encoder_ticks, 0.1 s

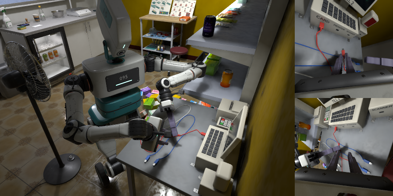R joints 78 20 -56 68 -75 91 20, 525 2 116, -18 66 -73, 40 -63 -67, 34. L joints 88 43 -87 131 -133 78 138, 492 87 69, 67 -21 -71, 47 -62 63, 12. Torso joints 245. Base. Camera 973 -397 745, -69 46 -56, 56 83 -2
2934,2277,1415,2818,1197,3084,2274,34,3048,2540,1059,3543,538,2940,3614,12,245,0,0,2048

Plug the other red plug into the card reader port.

2927,2319,1396,2922,1162,3043,2428,34,3074,2648,1055,3518,650,2839,3413,0,246,0,0,2048
